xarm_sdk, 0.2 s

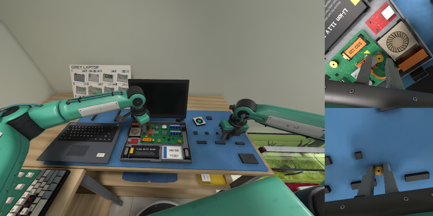R 386 -432 820, 0 0 -100, -25 -97 0, 17. L 519 1 862, -1 -1 -100, 92 39 -1, 25. Base. Camera 136 -21 1333, 73 -17 -66, -23 -97 0
right.set_servo_cartesian([385.9, -432.4, 819.9, -179.9, 0.0, -14.5])
right.set_gripper_position(132)
left.set_servo_cartesian([518.9, 1.3, 861.6, -179.3, 0.3, 113.2])
left.set_gripper_position(192)
base.move(0.0, 0.0, 0.0)

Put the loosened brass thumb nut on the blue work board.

right.set_servo_cartesian([386.1, -432.0, 818.7, -179.9, 0.0, -14.9])
right.set_gripper_position(244)
left.set_servo_cartesian([519.0, 1.2, 861.7, -179.3, 0.3, 113.2])
